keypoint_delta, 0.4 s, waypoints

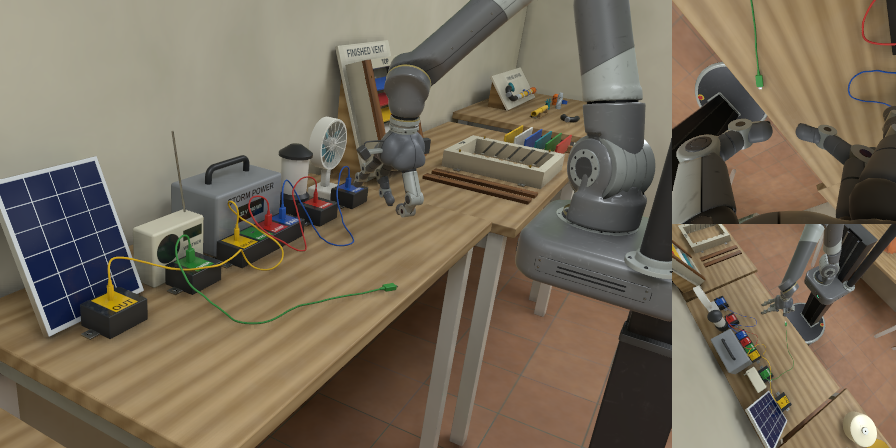R 169 478 1313, 3 100 8, -41 -6 91, 28, tips 0 -26 158, 30 124 157, 0 25 160, -30 125 157. Base. Camera 646, 3 37 93, 100 -9 0

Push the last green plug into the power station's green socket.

R514615451508500499492501501t500500500i500501500m500500500r500500500 B500500500
